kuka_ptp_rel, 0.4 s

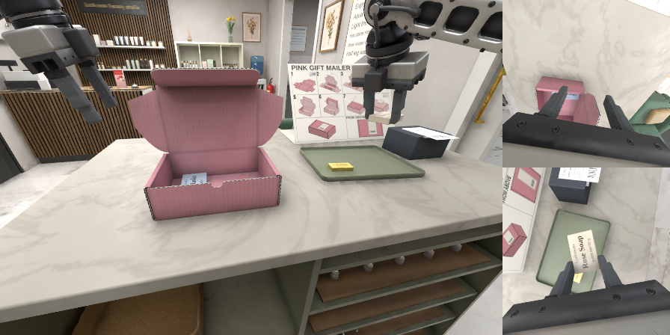R joints 135 45 -113 73 -89 108 -94, 499 -395 1033, 16 -39 -91, -93 -38 0, 44. L joints 119 27 -83 54 -74 106 -57, 542 180 1060, 17 -21 -96, 98 1 18, 68. Torso joints 218. Base. Head -12 27. Camera 130 -18 1121, 87 -18 -45, -20 -98 0

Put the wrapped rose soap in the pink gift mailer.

R: PTP_REL {A1 1.66, A2 4.15, A3 4.79, A4 16.25, A5 3.70, A6 -3.91, A7 -7.03}
R: GRIP(34.0)
L: PTP_REL {A1 -0.08, A2 0.15, A3 0.00, A4 0.27, A5 0.00, A6 -0.10, A7 0.09}
SET_torso({t1 0.9})
